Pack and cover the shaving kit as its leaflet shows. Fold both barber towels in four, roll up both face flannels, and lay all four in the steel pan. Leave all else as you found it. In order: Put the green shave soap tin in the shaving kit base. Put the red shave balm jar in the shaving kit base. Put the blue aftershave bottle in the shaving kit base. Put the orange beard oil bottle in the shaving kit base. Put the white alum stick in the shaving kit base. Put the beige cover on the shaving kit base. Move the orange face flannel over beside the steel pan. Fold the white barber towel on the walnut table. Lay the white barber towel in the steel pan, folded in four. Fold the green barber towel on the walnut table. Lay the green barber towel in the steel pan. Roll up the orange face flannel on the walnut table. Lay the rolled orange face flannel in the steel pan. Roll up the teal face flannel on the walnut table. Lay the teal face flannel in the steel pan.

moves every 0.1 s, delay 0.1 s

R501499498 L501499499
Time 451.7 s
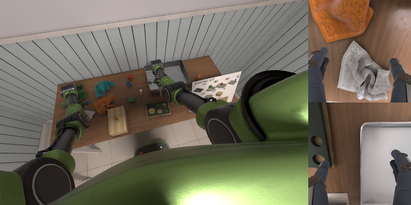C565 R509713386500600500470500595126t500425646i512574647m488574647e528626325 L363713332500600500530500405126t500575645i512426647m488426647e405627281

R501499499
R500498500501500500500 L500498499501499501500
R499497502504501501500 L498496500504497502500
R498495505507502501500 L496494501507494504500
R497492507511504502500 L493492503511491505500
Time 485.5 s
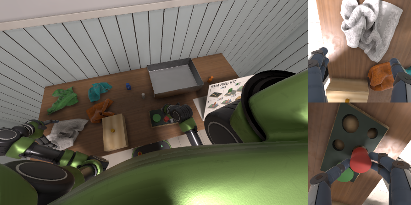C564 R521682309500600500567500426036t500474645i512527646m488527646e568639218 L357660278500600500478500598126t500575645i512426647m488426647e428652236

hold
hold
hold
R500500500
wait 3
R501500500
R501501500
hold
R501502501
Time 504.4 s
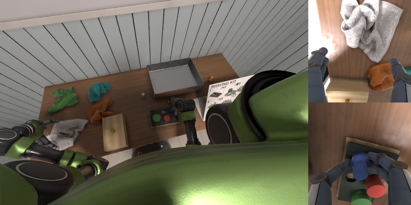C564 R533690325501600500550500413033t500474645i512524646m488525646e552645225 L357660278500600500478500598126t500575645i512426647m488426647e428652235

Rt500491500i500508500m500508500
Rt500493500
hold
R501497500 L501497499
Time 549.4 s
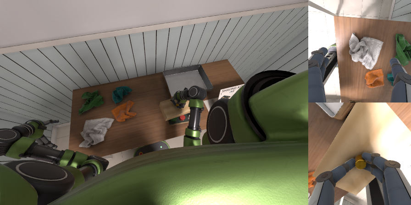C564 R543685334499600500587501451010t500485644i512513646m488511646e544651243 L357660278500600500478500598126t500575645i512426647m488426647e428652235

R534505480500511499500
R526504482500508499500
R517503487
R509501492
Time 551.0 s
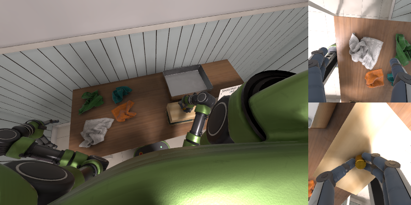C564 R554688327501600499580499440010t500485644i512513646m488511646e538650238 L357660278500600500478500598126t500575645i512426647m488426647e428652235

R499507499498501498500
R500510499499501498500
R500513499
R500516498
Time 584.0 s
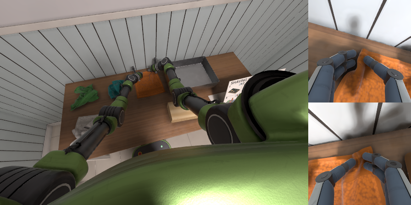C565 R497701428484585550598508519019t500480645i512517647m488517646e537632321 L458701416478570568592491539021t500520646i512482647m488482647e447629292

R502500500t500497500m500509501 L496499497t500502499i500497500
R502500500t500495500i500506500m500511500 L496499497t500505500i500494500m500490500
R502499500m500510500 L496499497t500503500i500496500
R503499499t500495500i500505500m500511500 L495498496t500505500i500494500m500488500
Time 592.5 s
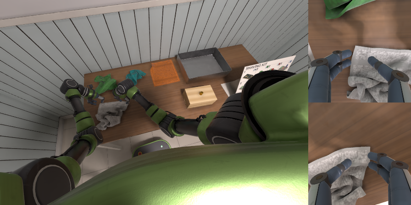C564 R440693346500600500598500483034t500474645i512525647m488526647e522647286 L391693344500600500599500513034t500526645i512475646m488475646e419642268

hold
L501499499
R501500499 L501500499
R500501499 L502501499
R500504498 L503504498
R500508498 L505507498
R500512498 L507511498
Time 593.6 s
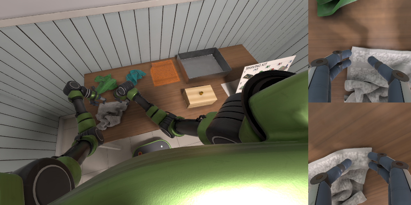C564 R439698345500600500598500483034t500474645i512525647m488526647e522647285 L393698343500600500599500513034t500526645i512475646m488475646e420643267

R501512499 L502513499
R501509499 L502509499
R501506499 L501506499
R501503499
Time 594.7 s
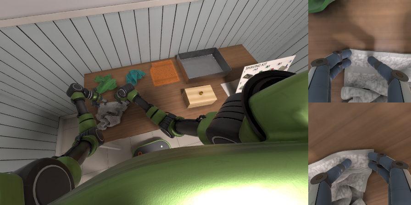C564 R439703346500600500598500483034t500474646i512525647m488525647e521647286 L393703343500600500599500513034t500526646i512475647m488475646e420643267

Rt500512496i500490498m500490498 Lt500488496i500509497m500509498
Rt500520493i500485496m500485496 Lt500481493i500515495m500514496
Rt500518493i500486496m500486496
Rt500508497i500492498m500492498 Lt500493499i500506499m500506499
Rt500501501i500497500m500497500 Lt500500502i500501501m500501501
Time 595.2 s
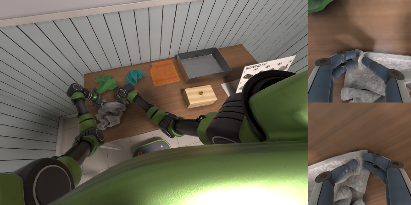C564 R439703345500600500598500483003t500492640i512512643m488512643e522647285 L393703343500600500599500513005t500510640i512488643m488487643e420643266

Rt500496503i500502502m500502502 Lt500504503i500497502m500498502
Rt500491505i500507503m500507503 Lt500509503i500494502m500494502
Rt500488504i500510503m500510503 Lt500512504i500491503m500492503
Rt500488504i500510503m500510503 Lt500511503m500492502
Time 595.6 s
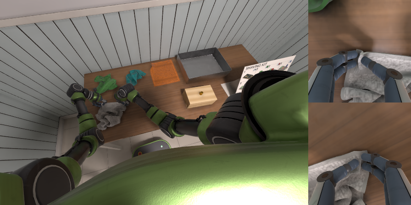C564 R439703345500600500598500483007t500488642i512512644m488512644e522647285 L393703343500600500599500513009t500512642i512486644m488486644e420643266

Rt500490502i500509502m500508502 Lt500509503i500493502m500493502
Rt500495502i500505502m500505502 Lt500505502i500497502m500496502
Rt500497501 Lt500502501i500499501m500498501
Rt500504499i500499500m500498500 Lt500493498i500505499m500505499
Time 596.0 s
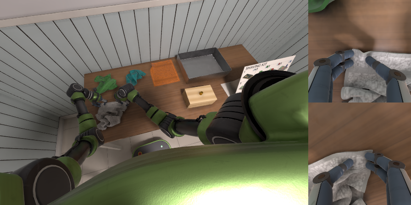C564 R439703345500600500598500483025t500478646i512520646m488520646e522647285 L393703343500600500599500513025t500521645i512479647m488480646e420643267

Rt500511496i500493498m500492498 Lt500487495i500511497m500510497
Rt500517494i500488496m500487496 Lt500483493i500513495m500513495
Rt500519492i500485495m500485495 Lt500484493i500514495m500514495
Ri500488496m500488496 Lt500491497i500508498m500508498
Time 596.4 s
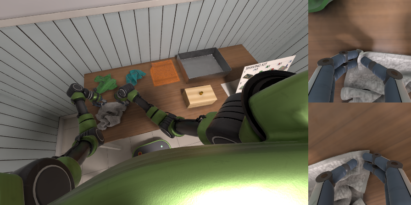C564 R439703345500600500598500483006t500489642i512512644m488512644e522647285 L393703343500600500599500513003t500509641i512489644m488489643e420643267

Rt500510496i500491497m500491497 Lt500491497i500508498m500508498
Rt500506499i500495499m500495499
Rt500509497i500493498m500492498 Lt500489496i500509497m500509497
Rt500510496i500492498 Li500508497
Rt500512495i500491497m500490496 Lt500488495i500509497m500510497
Rm500490496 Li500510496m500510496
Rt500513494i500491496m500489496 Lt500487494m500511496
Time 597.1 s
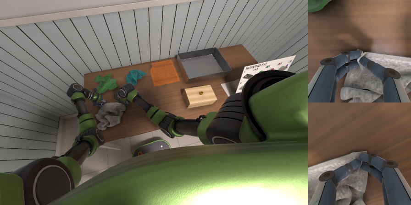C564 R439703345500600500598500483000t500493642i512506644m488508645e522647285 L393703343500600500599500513000t500508642i512493644m488492644e420643266

Ri500490496
Rm500489495
Li500510496
Rm500489495
hold
Lm500511495
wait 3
R501499500 L501500500
R501498500
R501496500t500509496i500494497m500493497 L503500500
R501494499t500499501i500503501m500501500 L504499500
R500493499t500492503i500509502m500507502 L505499500
R499493499t500489504i500511503m500509502 L506499500
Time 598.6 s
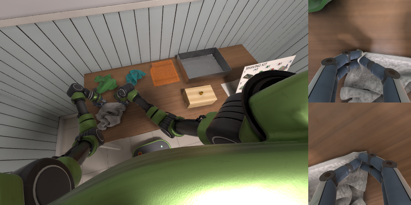C564 R439702345500600500598500483000t500493642i512506644m488508645e522647285 L394703343500600500599500513000t500508642i512493644m488492644e421643266

R499494500t500487503i500511502m500511502 L506499499i500511495
R498494500t500493501i500506501m500506501 L507499499
R498495499t500495500i500505500m500506500 L506498499
R498495499 L506498500
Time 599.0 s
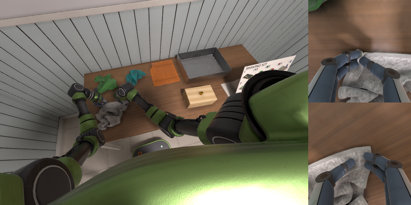C564 R438701345500600500598500483020t500480646i512518647m488518647e521647285 L395703343500600500599500513000t500507642i512493644m488492644e421643266

R498496499t500495500i500505500m500505500 L506498500
R499496499t500497500 L506498500
R499496499t500495500i500506500m500505500 L506498499
R499496500i500504500 L506498499
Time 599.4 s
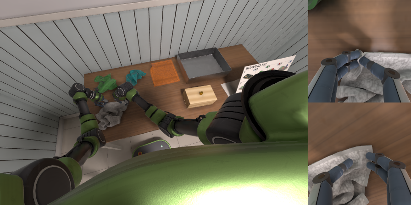C564 R438699345500600500598500483029t500476646i512522647m488522647e521646286 L397703343500600500599500513000t500507642i512493644m488493644e422644265

R499496500t500496500i500504500m500504500
hold
hold
L502499500
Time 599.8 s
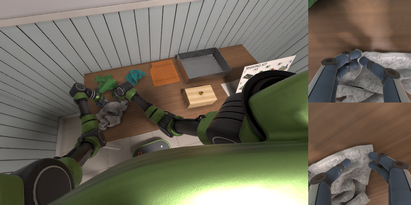C564 R437698345500600500598500483037t500472646i512526647m488526647e520646286 L398702343500600500599500513000t500507642i512493644m488493644e423644265

hold
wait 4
R501501500500499500500
R502502500500496500500
R504506502500493500500
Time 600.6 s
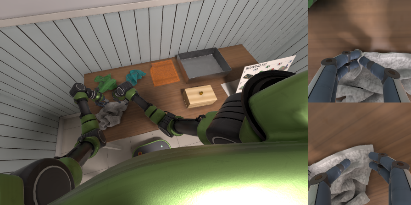C564 R437699345500600500599500483038t500472646i512527647m488527647e520646286 L398702343500600500599500513000t500507642i512493644m488493644e423644265

R505508503500491500500
R504510503500493500500
R503510502500495500500
R502508500
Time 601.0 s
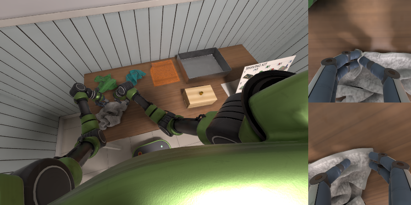C564 R438702346500600500600500492038t500472646i512527647m488527647e520646287 L398702343500600500599500513000t500507642i512493644m488493644e423644265

R501505500
R501503499
hold
L501500499
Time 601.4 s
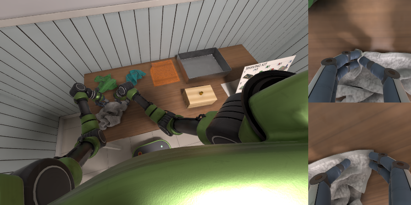C564 R438703347500600500600500493038t500472646i512527647m488527647e520646288 L398702343500600500599500513000t500507642i512493644m488493644e423644265

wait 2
Rt500504499i500497499m500497499
Rt500512497i500491498m500491498
Rt500519494i500486496m500486496
Rt500517494i500486496m500486496
Rt500513495i500488497m500488497
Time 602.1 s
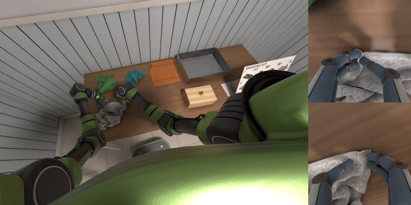C564 R438703347500600500600500493022t500482643i512520645m488520645e520646287 L398702343500600500599500513000t500507642i512493644m488493644e423644265

Rt500503500i500495500m500495500
Rt500499502i500499501m500499501
Rt500494503i500504502m500504502
Rt500489504i500508503m500508503
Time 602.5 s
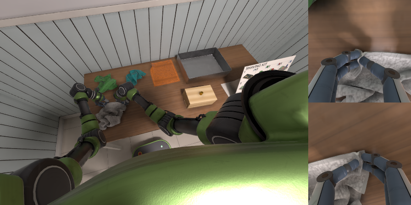C564 R438703347500600500600500493005t500490641i512512644m488512643e520646287 L398702343500600500599500513000t500507642i512493644m488493644e423644265

Rt500488504i500509503m500509503
Ri500509502m500509502
Rt500493502i500507502m500508502
Rt500501500i500499500m500500501
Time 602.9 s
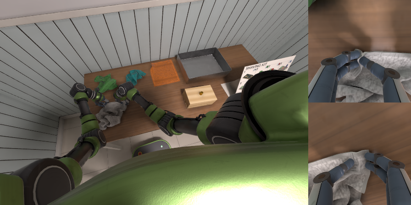C564 R438703347500600500600500493024t500479645i512520646m488520646e520646287 L398702343500600500599500513000t500507642i512493644m488493644e423644265

Rt500508498i500493499m500493499
R502502499t500516494i500487496m500487496
Rt500519493i500485495m500484495
Rt500515494i500487496m500487496
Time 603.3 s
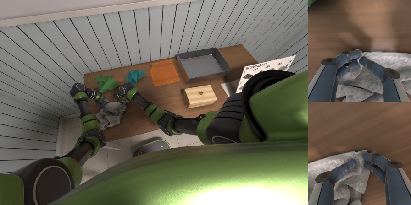C564 R438703347500600500600500493007t500489642i512513644m488513644e520646287 L398702343500600500599500513000t500507642i512493644m488493644e423644265

Rt500506499i500494499m500494499
hold
Rt500504499i500496499m500496499
Rt500509496i500492497m500492497
Rt500508497m500492498
Rt500512494i500489496m500490496
Rt500513494i500489496m500489496
Ri500488496
hold
Rm500489495
Rt500514493m500488495
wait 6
R501499499 L501497499501500500500
R501495499501499501500 L502494498501499500500
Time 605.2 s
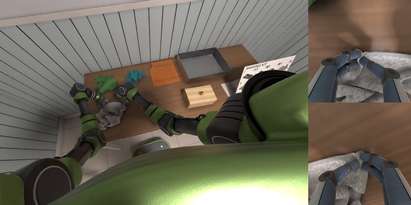C564 R438703347500600500600500493000t500491642i512509645m488508644e520646287 L398702343500600500599500513000t500507642i512493644m488493644e423644265

R502488498503499501500 L503487496503498501500
R503479497505498502500i500488495 L504479494505497501500
R504469496507497502500 L505470492507496502500
R505463495508496502500 L506463490509496502500
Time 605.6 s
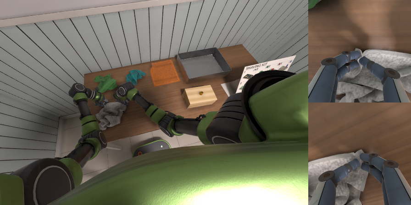C564 R438701346499600502600501494000t500491642i512508645m488508644e521646286 L399699342499600502599500515000t500507642i512493644m488493644e424645262

R506459495510495502500 L507460489510495503500
R506457496510495503500 L507458489511495503500
R507456495511495502500 L508458489511495503500
R507456496511495502500 L508457490511496502500
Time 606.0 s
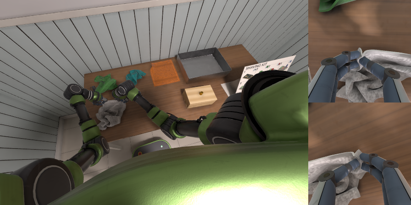C564 R440687345496599513600504500000t500491642i512508645m488508644e525648282 L400686340496599514598501521000t500507642i512493644m488493644e428649254

R507456495511495502500 L508457490510496502500
R507456495511495502500 L508457490510496502500
R507456496511495502500 L508457490511496502500t500487494
R507456496511495502500 L508457489511497502500
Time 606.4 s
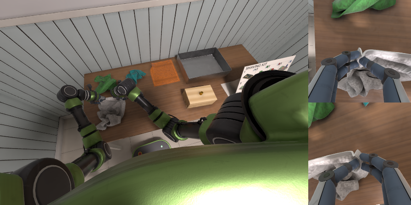C564 R441673344493597525600506506000t500491642i512508645m488508644e527649280 L402673337492596525597501525000t500507642i512493644m488493644e431651249

R507457495511495501500 L508457490511497502500
R507456495511495502500 L508457490511496502500
R507456495511495502500 L508457490511496502500
R507456496511495502500 L509457490511496502500
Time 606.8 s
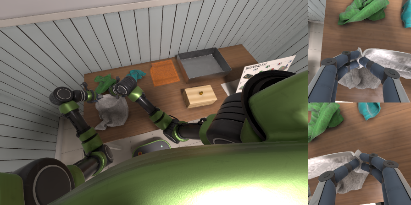C564 R443660343489593536599507512000t500491642i512508645m488508644e527650279 L404659335489593536596500529000t500507642i512492645m488492644e433651245

R507457497511496502500 L509458491511496502500
R507457499511496502500 L509458494511497502500
R508457502512497502500 L509458498511497502500
R508458505512497502500 L509458502511498503500
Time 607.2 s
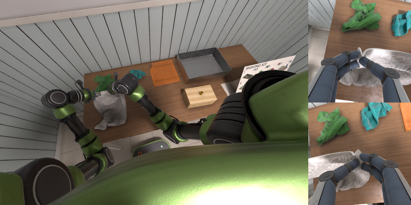C564 R445646343485587546598508518000t500491642i512508645m488508644e526649279 L407646333486587547594498533000t500507642i512492645m488492644e434652244

R509458508512498502500 L509458505511498503500t500487494
R509459509511498502500 L509458507511498503500
R510458510511499502500 L509458509512498502500
R510458511511499502500 L510459509512499502500m500512495
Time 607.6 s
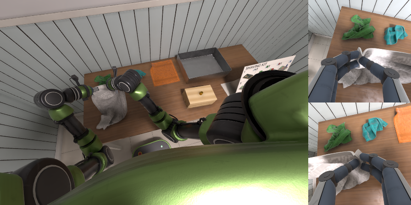C564 R447633346482581556597507521000t500491642i512508645m488508644e524649281 L409633334482581556594497535000t500507642i512492645m488492644e433651246

R510458511512499502500 L510458509512499502500
R509459511512499502500 L510458509511499503500t500487493
R509459512511499502500 L510459510511499503500
R510460513510499503500 L510459512511499502500
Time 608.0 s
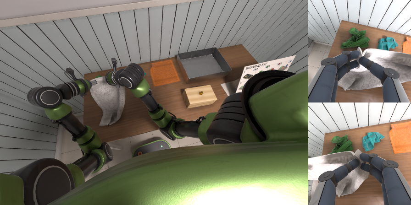C564 R450621349480574565597507523000t500491642i512508645m488508644e522647283 L411622337479574564593495535000t500507642i512492645m488492645e431650250

R511460514510499503500 L511460514510499502500
R511461516509499502500 L511461515509499502500
R511462517509500502500 L512462517509500502500
R511463517508500502500 L511463517508500503500
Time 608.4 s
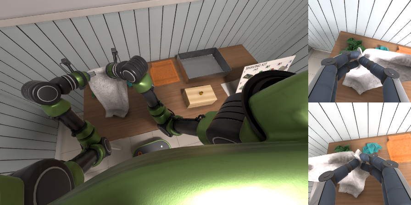C564 R452609354477566572597507525000t500491642i512508645m488508644e519645287 L414609342477566572593494536000t500506642i512492645m488492645e429648257

R511466516507500502500 L511466516507500502500
R509470514506500502500 L509470514506500502500
R507478510 L507478510
R505485506 L505485506503500501500
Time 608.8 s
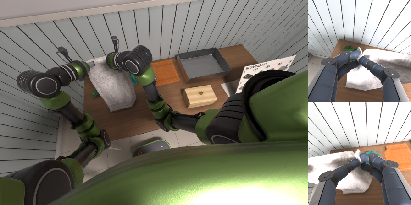C564 R455598360476559577596507526000t500491642i512508645m488508644e515642293 L417598347475560576593493535000t500506642i512492645m488492645e428645266

hold
hold
hold
hold
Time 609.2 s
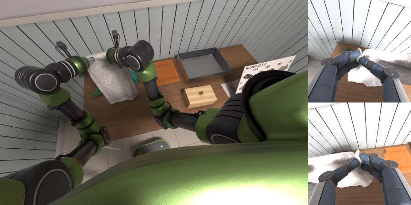C564 R456595361475558578596507526000t500491642i512508645m488508644e514641295 L418595349475558578593493535000t500506642i512492645m488492645e428643268

hold
hold
hold
hold
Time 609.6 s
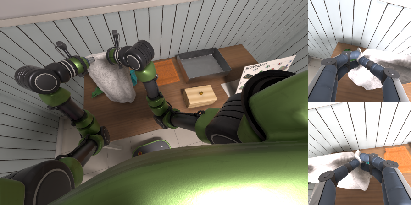C564 R456595361475558578596507526000t500491642i512508645m488508644e514641296 L418595349475557578593493535000t500506642i512492645m488492645e428643269

hold
hold
Li500512495
hold
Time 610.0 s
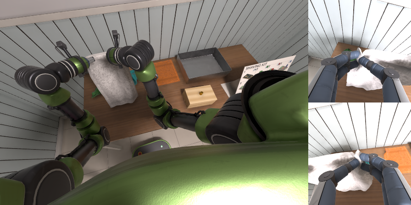C564 R456595361475558578596507526000t500491642i512508645m488508644e514641296 L418595349475557578593493535000t500506642i512492645m488492645e428643269

hold
hold
hold
hold
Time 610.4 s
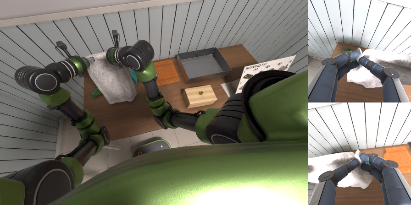C564 R456595361475558578596507526000t500491642i512508645m488508644e514641296 L418595349475557578593493535000t500507642i512492645m488492645e428643269

hold
hold
hold
hold
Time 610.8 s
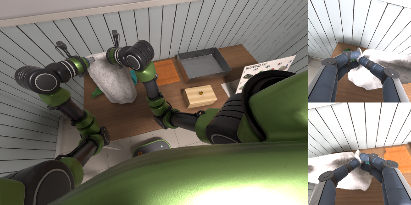C564 R456595361475558578596507526000t500491642i512508645m488508644e514641296 L418595349475557578593493535000t500507642i512492645m488492645e428643269

hold
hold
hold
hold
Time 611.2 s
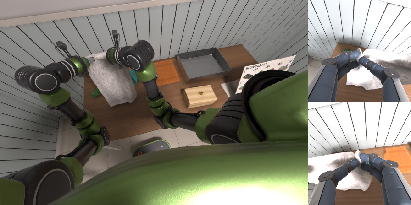C564 R456595361475558578596507526000t500491642i512508645m488508644e514641296 L418595349475557578593493535000t500507642i512492645m488492645e428643269

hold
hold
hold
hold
